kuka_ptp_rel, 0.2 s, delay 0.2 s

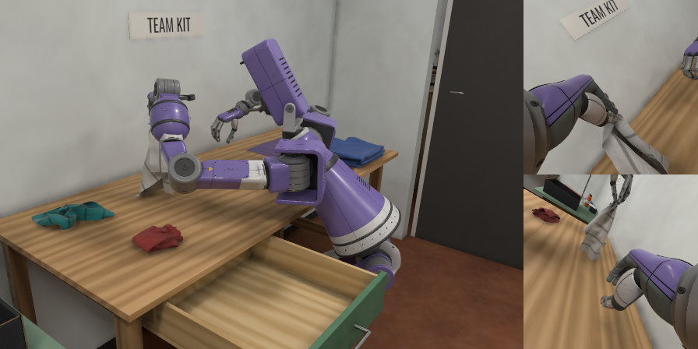R joints 136 95 -80 120 113 -57 -17, 454 -297 968, 20 17 -97, 72 64 26, 31, tips 15 24 124, 21 70 125, 4 70 125, -12 70 122. L joints 123 25 -44 91 77 -72 8, 600 -18 1109, 27 -35 -90, -54 71 -44, 0, tips 14 -40 125, 21 -53 126, 3 -52 126, -13 -47 122. Torso joints 264. Base. Camera -69 1446 1491, 19 -92 -35, -98 -21 3

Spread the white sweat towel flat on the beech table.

R: GRIP(31.5)
L: PTP_REL {A1 2.55, A2 -0.43, A3 0.83, A4 1.12, A5 -3.04, A6 -0.24, A7 4.75}
L: GRIP(0.5)
